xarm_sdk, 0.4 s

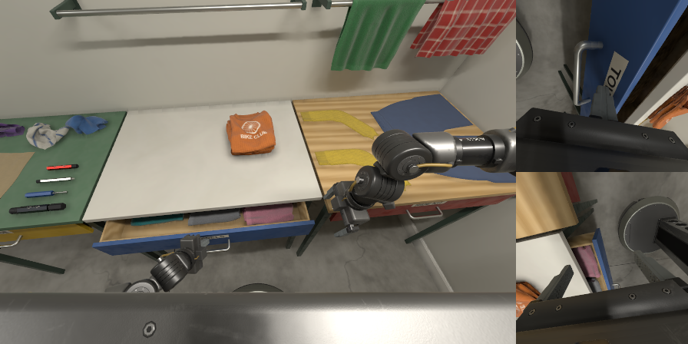R 375 -232 973, 8 16 -98, -99 -10 -10, 110. L 345 195 794, 61 -21 -76, 79 9 61, 0. Base. Head 0 54. Camera 119 0 1554, 58 0 -81, 0 -100 0
right.set_servo_cartesian([374.8, -232.4, 973.1, -174.1, 8.5, -83.2])
right.set_gripper_position(848)
left.set_servo_cartesian([344.6, 195.3, 793.8, 141.6, 12.5, 86.4])
left.set_gripper_position(0)
base.move(0.0, 0.0, 0.0)
head.move(0.0, 54.4)

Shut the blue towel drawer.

right.set_servo_cartesian([377.4, -232.1, 972.3, -174.3, 8.5, -83.2])
left.set_servo_cartesian([402.4, 201.2, 785.4, 136.1, 9.5, 87.0])
